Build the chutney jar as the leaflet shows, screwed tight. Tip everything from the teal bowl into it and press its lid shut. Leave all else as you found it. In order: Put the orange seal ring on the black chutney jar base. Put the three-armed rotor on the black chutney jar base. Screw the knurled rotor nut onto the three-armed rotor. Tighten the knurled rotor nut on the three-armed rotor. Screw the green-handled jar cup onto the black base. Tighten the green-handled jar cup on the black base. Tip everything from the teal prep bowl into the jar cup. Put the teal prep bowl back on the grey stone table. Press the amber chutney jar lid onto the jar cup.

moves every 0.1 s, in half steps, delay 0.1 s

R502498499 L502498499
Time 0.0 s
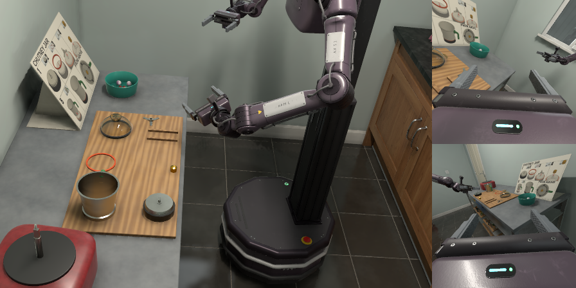C537 R523739781448507415416509553110e598665813 L509743642451507587580465548110e606687574

B501502500
B504509498
L503500496 B507518497
B511527495
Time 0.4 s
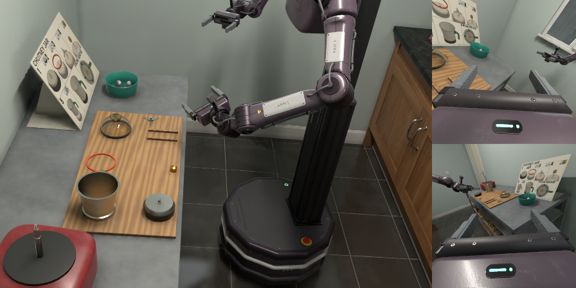C537 R523740779447507415416509553110e597665809 L508742640452508587581465547110e604687570

B514535494
B517542493
B520548492
B522554490
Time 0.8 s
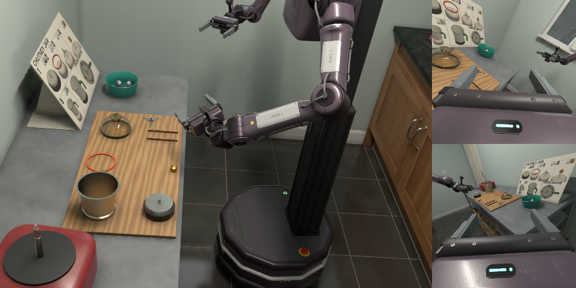C537 R519739761445507416417509555110e595665791 L501743622454507588582465546110e596687552

B524558489
B525560489
B526562490
B526563489
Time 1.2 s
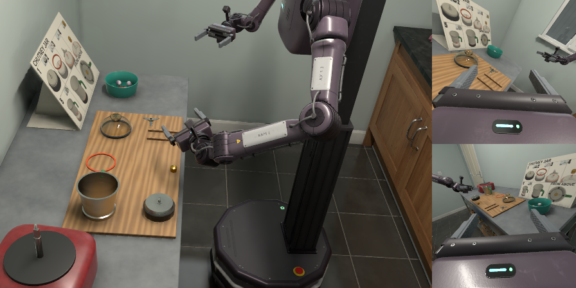C537 R514739737443507418419509558110e590665764 L491743599457507590583465543110e584687525

B525562489
B524560489
B523556490
B521551491
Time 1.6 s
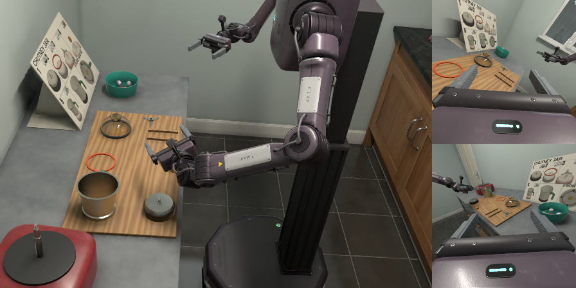C537 R508739712440507420421509561110e586665737 L481743575460507591585465540110e571687499

B519546492
B516540493
B513532494
B510523496
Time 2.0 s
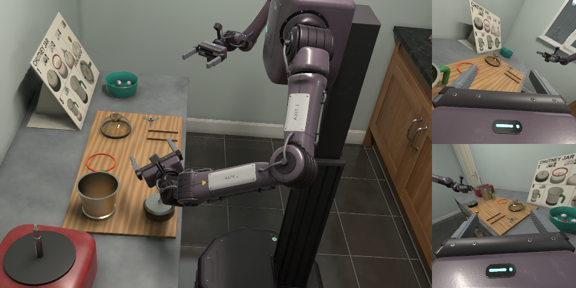C537 R503739696438507422422509562110e582665719 L473743559462507592585464538110e562687481

B506515498
hold
hold
hold
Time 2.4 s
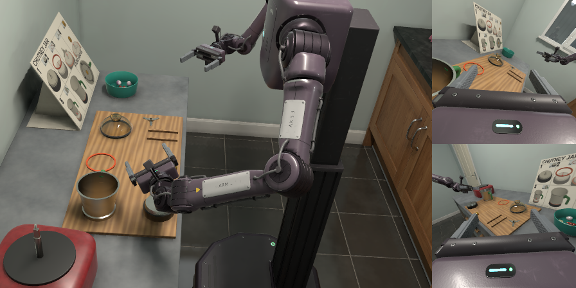C537 R503739692438507422422509563110e581665715 L472743556462507592586465538110e560687477

hold
hold
hold
hold
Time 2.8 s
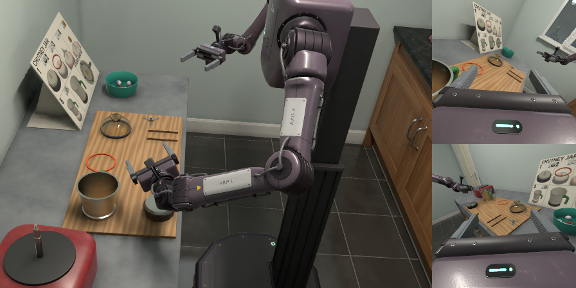C537 R502739693438507422422509562110e581665715 L472743556462507592585465538110e560687478

hold
hold
hold
R488508486504512494494 L485502514491492496500
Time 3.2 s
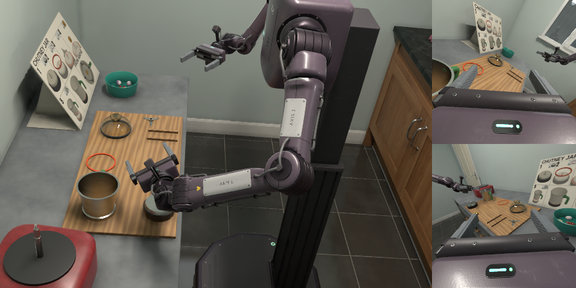C537 R503739693438507422422509562110e581665715 L472743556462507592586465538110e560687477

R473518473506524486484 L465504529482482491500
R466524464508532480500 L453506540477476490500
R461530459509536478480 L445506546471472488500
R460532457510538475500 L442506550469470487500
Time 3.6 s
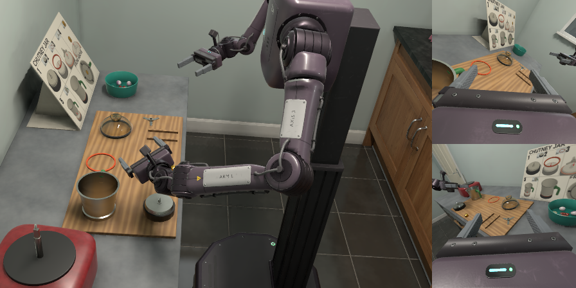C537 R495745686424520438440515579084e577658718 L462744565449526582575467557110e560690480

R461532459510540475490 L444506549469470487500
R461532459511540474500 L443506547469470487500
R461532459511540474491 L444506544469470487500
R463532458510540475500 L447506545468470485500
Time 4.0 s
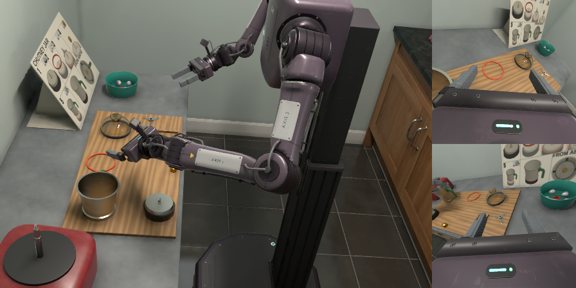C537 R485752677415539465470518594065e576658718 L449746576436548560557476579110e553696490

R464530460510540475490 L446506544468468485500
R465530462512540476500 L446506544468470485500
R466530461512540476490 L450508543470470486500
R468530460510540475500 L458530537474474489500
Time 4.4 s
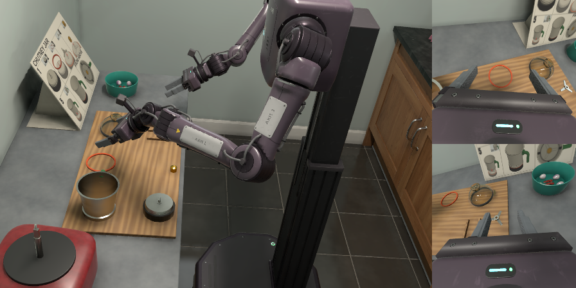C537 R477760668418556495502513599045e580674712 L437747586432566531535492593110e539702507

R468530460510538475492 L469558527479480490500
R470530459510538475500 L486578512488490495500
R474526462509534478497 L498584501e492506538
R484524470505526484500 L504570494
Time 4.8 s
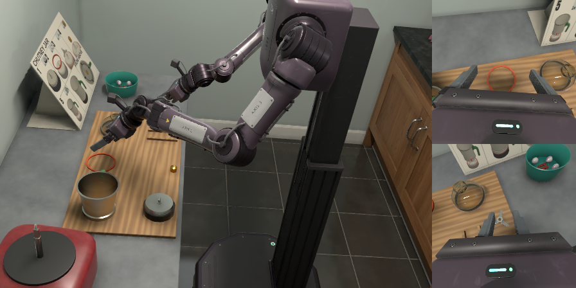C537 R470766660431570520531503595034e575694696 L432763591433572518526500597110e533702519

R492522480504516491500 L504548495
R498514492502508495500 L504524498
hold
hold
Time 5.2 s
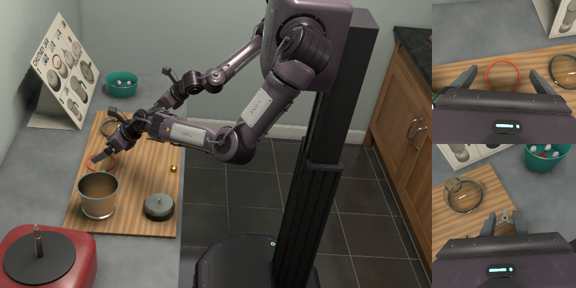C537 R468770658437573526539500592034e572699690 L432770590433572518526500597110e533703521

hold
R501498497
hold
R503498496 L503498496
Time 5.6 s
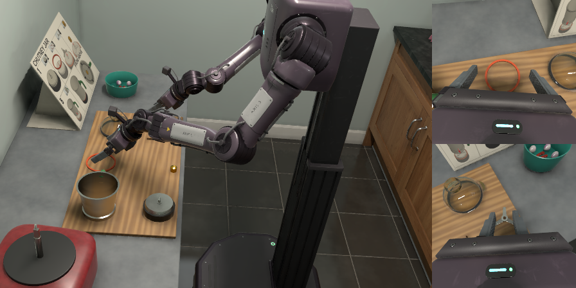C537 R468770658437573526539500592034e572699690 L432770590433572518526500597110e533703521

R503498496 L503496496
R503498496
hold
hold
L496518500498498501500
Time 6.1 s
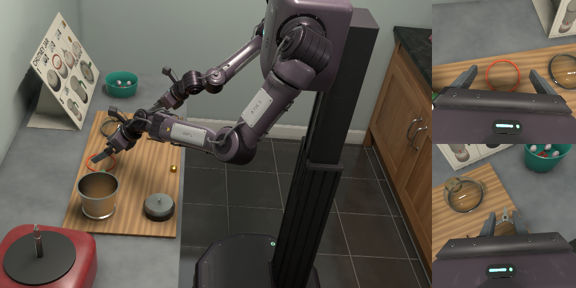C537 R469770657437573526539500592034e572699690 L432769590433572518526500597110e533703521

L488538504
L487546505
L488544504
L494534501
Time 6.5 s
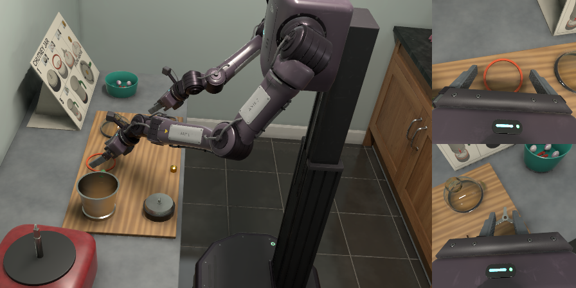C537 R468770657437573526539500592034e571699690 L430778591433572517525501597110e530702528

L502524499
hold
L504504495
hold
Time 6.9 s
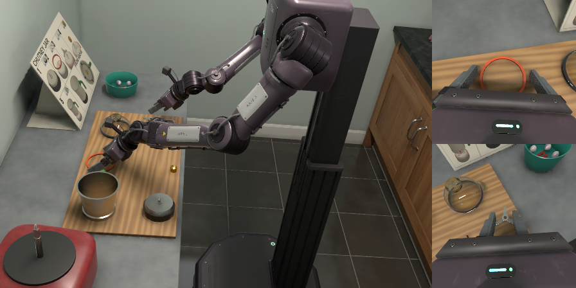C537 R469770657437573526538500592034e572699690 L429782591432571518525500597110e529702530

L503504496499500498482
hold
L503506496
hold
hold
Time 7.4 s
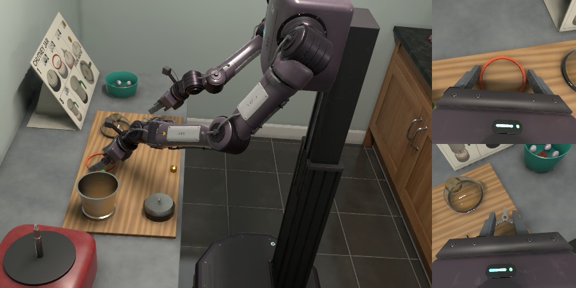C537 R469770657437573526539500592034e571699690 L429782592432572518525500597097e529702531

hold
hold
L503506496497500499495
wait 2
L504474495
L504442495
L508412498e514502457
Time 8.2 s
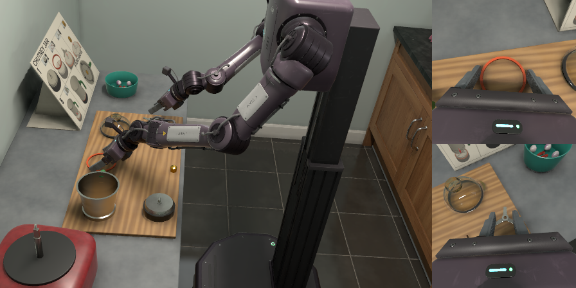C537 R468770657437573526538500592034e571699690 L429778591433572517525501597096e530702527

L524406499
L558430499
L589462497
L605486495
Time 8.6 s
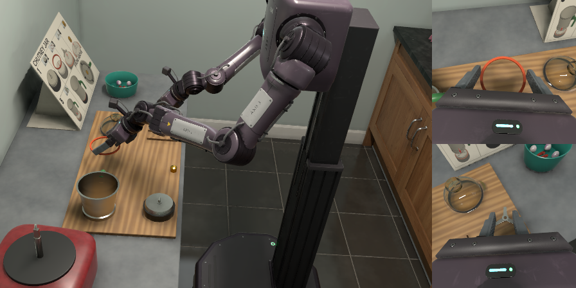C537 R469770657437573526538500592034e572699690 L438762591433572517525501597096e536703515

L607496490503502501500e549504450
L601502473e551498442
L595502453e547488433
L582500433e546476427
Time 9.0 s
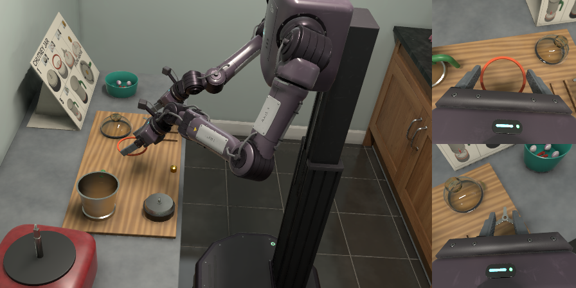C537 R469770657437573526538500592034e572700690 L460761587433572518526500597096e547702501

L571500419e548466423
L556502408
L547502404
R502498499 L541500400
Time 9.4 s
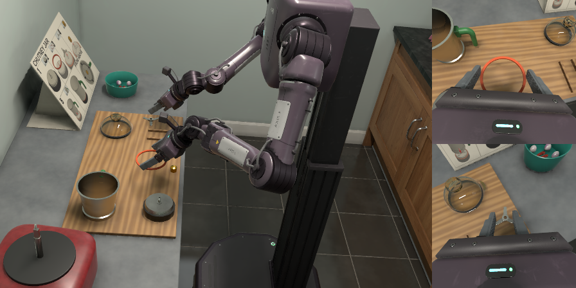C537 R469770657437573526538500592034e571699690 L474761569433572518526500597096e557693484

L538500399498502501500
L536502403
L533504411
L523514434
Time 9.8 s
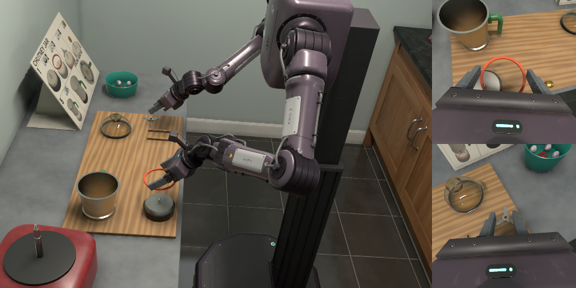C537 R469770657437573526538500592034e571699690 L482761547433572518527501596096e564677470

L514522461
L508516485
L504504495
hold
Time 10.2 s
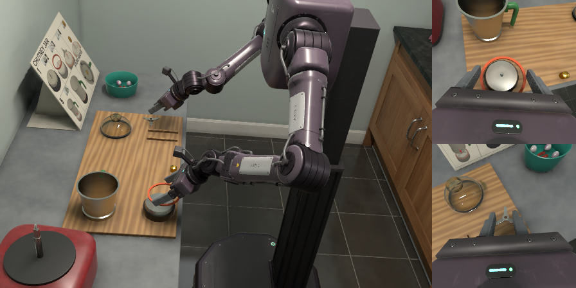C537 R468770657437573526539500592034e571699690 L485765540433572518527501596096e565675469

hold
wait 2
L501500502
L500500504
hold
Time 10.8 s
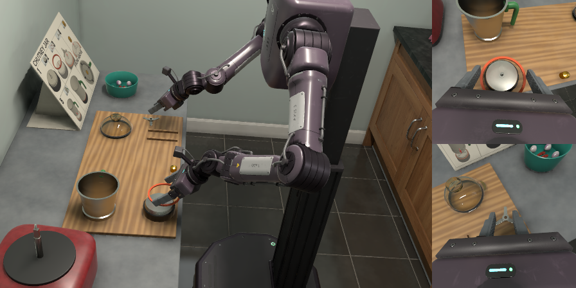C537 R469770657437573526539500592034e571699690 L485765540433572518527501596096e565675469

hold
L503498501
hold
L500502500
L496510500
L491514500
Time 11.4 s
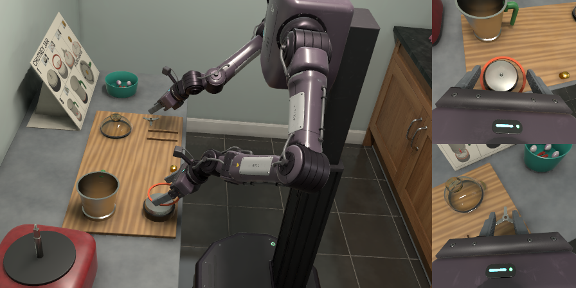C537 R469770657437573526539500592034e571699690 L484765540433572518527501596096e565676470

L490514498
L492514497
L495516498
L498518501
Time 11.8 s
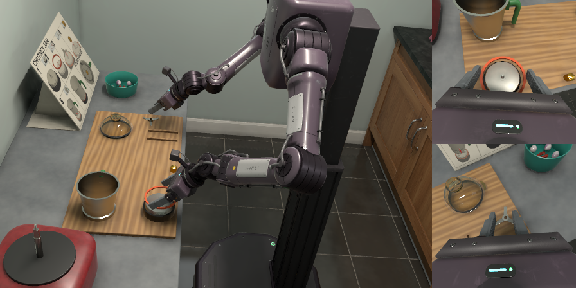C537 R468770657437573526539500592034e571699690 L482769540433572518527501596096e564679471

L503522501
L503524501
L503522501
L503516501499500498514
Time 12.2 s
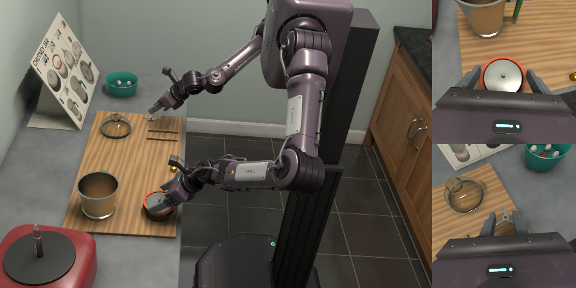C537 R469770657437573526539500592034e571699690 L482774540432571518527501596096e564682473

L503506501
L502500499500500500500
hold
hold
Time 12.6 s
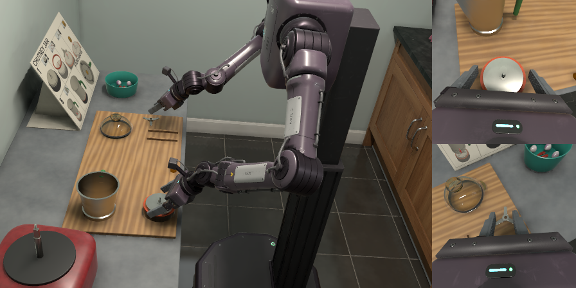C537 R469770657437573526539500592034e571699690 L482775540433572518527501596110e564682474

hold
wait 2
R494514505501502502500 L503470496500498500500
R487532509503506501500 L503444485500496500500
R488538508 L509438457500488496500
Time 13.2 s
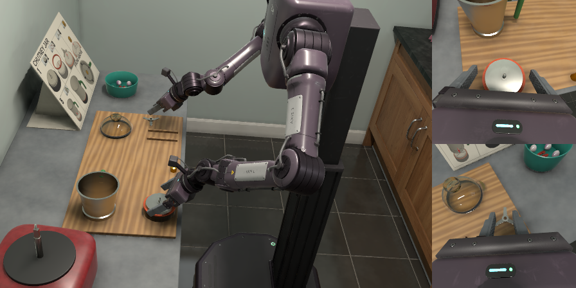C537 R467773658437572528540499591034e570701687 L482769538433572517525501597110e564678471

R491536505500504500500 L514442430501480493500
R497530504 L518452412501474493500
R501520502 L519462405499472494500
L520466402498470496500
